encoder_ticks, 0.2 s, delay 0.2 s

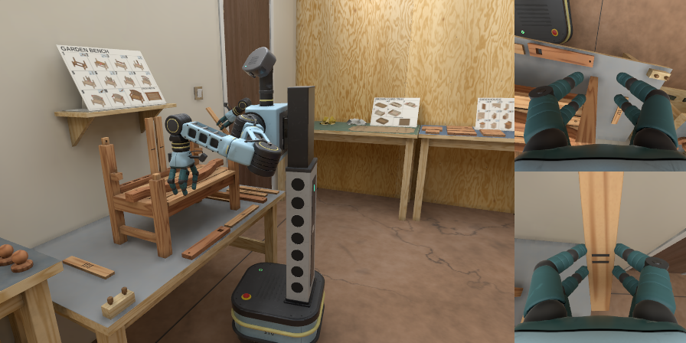R joints 1 49 35 122 48 -86 95, 490 -492 378, 78 -16 -61, -13 -99 10, 34, tips 19 -24 130, 19 26 131, -19 25 131, -19 -25 130. L joints 110 130 -91 134 -89 110 95, 216 468 296, 0 0 -100, 0 100 0, 43, tips 18 30 131, 19 -30 131, -19 -30 131, -19 30 131. Torso joints 597. Base. Camera -351 1402 648, 30 -92 -27, -95 -30 -3
2064,2606,2449,3433,2590,1072,3129,34,19,-24,130,19,26,131,-19,25,131,-19,-25,130,3305,3525,1017,3576,1038,3299,3129,43,18,30,131,19,-30,131,-19,-30,131,-19,30,131,597,0,0,2048

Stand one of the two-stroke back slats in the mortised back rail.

2064,2606,2450,3432,2590,1072,3128,19,19,-6,123,19,-5,117,-19,-6,117,-19,4,118,3306,3525,1017,3578,1039,3299,3130,44,18,29,131,19,-30,131,-19,-30,131,-19,29,131,598,-60,92,2070
